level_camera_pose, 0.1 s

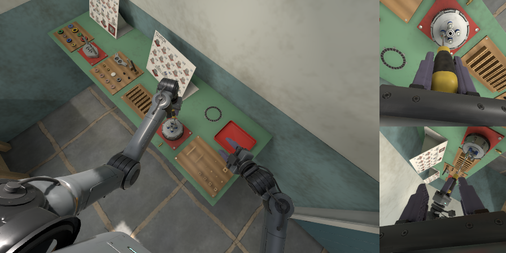R 153 703 208, -38 54 75, -44 61 -66, 52. L -86 793 421, 0 100 -1, -97 0 23, 31. Base. Head 31 67. Camera 1836, 0 92 39, 100 0 0
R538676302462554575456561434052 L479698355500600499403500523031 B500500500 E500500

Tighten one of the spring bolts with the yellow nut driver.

L478698355500600499403500475000 E499500
